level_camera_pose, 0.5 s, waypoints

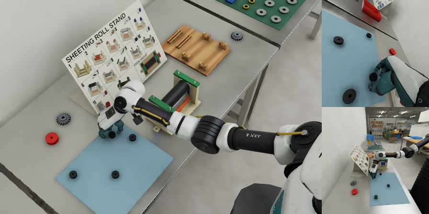R -191 1216 723, 0 100 0, -92 0 -38, 25, tips 15 19 124, 15 74 125, 6 43 74, -10 40 66, -22 39 60. Base. Camera 1233, 0 82 57, 100 0 0
R452804431500600500408500462025t500500500i500500500m500500500r500500500l500500500 B500500500

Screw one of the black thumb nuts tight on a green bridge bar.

R452804431500600500408500462014t500507500i500493500
